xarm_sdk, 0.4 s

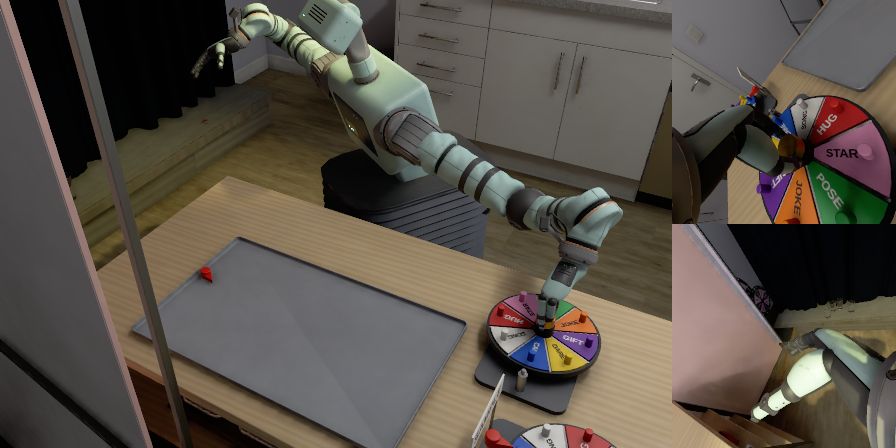R 470 -286 211, 61 68 -42, 58 -74 -34, 81, tips 13 -10 103, 18 89 104, 3 90 105. L 160 779 77, 0 0 -100, -87 -49 0, 16, tips 12 -19 104, 12 -60 106, 6 -37 55. Base. Camera 824 1358 881, -33 -74 -59, -91 42 -2
right.set_servo_cartesian([469.7, -285.9, 211.2, -140.8, -57.3, 4.0])
right.set_gripper_position(850)
right.move_thumb(12.6, -10.3, 103.3)
right.move_index(17.8, 89.0, 104.3)
right.move_middle(3.4, 89.6, 105.3)
left.set_servo_cartesian([159.6, 779.4, 76.8, 179.8, -0.2, -60.8])
left.set_gripper_position(173)
left.move_thumb(11.9, -19.2, 104.3)
left.move_index(11.9, -59.9, 105.5)
left.move_middle(5.5, -36.6, 54.6)
base.move(0.0, 0.0, 0.0)

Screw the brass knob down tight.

right.set_servo_cartesian([469.7, -286.3, 211.0, -140.7, -57.3, 3.9])
left.set_servo_cartesian([160.6, 777.7, 78.2, 180.0, 0.0, -88.8])
left.set_gripper_position(214)
left.move_thumb(12.7, -16.0, 104.7)
left.move_index(12.1, -63.7, 105.8)
left.move_middle(5.5, -36.6, 56.5)
